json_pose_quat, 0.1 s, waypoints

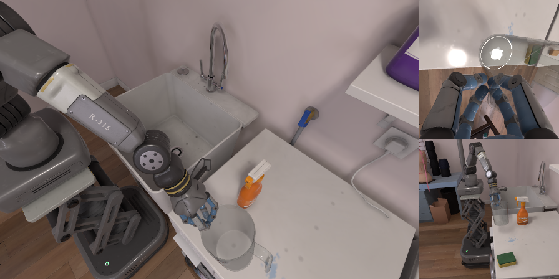R 243 -488 469, 11 -54 -84, -56 -73 39, 8, tips 0 -13 122, 6 0 119, 0 9 120, -11 0 120. Camera 141 -583 968, 44 42 -79, 71 -70 3
{"arm": {"position": [0.243, -0.488, 0.469], "rotation": [0.252, 0.920, -0.270, 0.133], "gripper": 0.008, "thumb": [0.000, -0.013, 0.122], "index": [0.006, 0.000, 0.119], "middle": [0.000, 0.009, 0.120], "ring": [-0.011, 0.000, 0.120]}}

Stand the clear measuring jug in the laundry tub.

{"arm": {"position": [0.243, -0.488, 0.470], "rotation": [0.254, 0.919, -0.270, 0.134], "gripper": 0.000, "thumb": [-0.001, 0.004, 0.111], "index": [0.001, -0.004, 0.116], "middle": [-0.006, -0.003, 0.112], "ring": [0.011, -0.003, 0.105]}}
